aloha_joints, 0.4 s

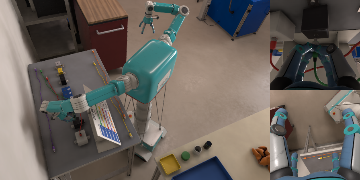R joints 69 108 -42 129 121 -98 -46, 283 -392 318, 0 0 -100, 0 100 0, 126, tips 0 -73 123, 72 0 123, 0 72 123, -72 0 123. L joints 64 92 -99 71 -48 96 -20, 267 575 103, -50 -44 -75, 86 -13 -50, 5, tips 0 4 121, 5 0 122, 0 -15 121, -16 0 121. Torso joints 489. Base. Camera -469 993 1419, 31 -54 -78, -82 -57 6
[1.122, 1.607, -1.729, 1.243, -0.836, 1.683, -0.349, 0.04, 0.000, 0.004, 0.121, 0.005, 0.000, 0.122, 0.000, -0.015, 0.121, -0.016, 0.000, 0.121, 1.209, 1.892, -0.737, 2.251, 2.106, -1.713, -0.795, 1.00, 0.000, -0.073, 0.123, 0.072, 0.000, 0.123, 0.000, 0.072, 0.123, -0.072, 0.000, 0.123, 0.489, 0.000, 0.000, 0.000]

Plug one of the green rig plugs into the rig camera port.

[1.102, 1.604, -1.729, 1.251, -0.827, 1.655, -0.361, 0.00, 0.000, -0.013, 0.107, -0.023, 0.000, 0.098, -0.002, 0.012, 0.103, 0.012, 0.002, 0.102, 1.209, 1.892, -0.737, 2.251, 2.106, -1.713, -0.795, 1.00, 0.000, -0.073, 0.123, 0.072, 0.000, 0.123, 0.000, 0.072, 0.123, -0.072, 0.000, 0.123, 0.489, 0.000, 0.000, 0.000]
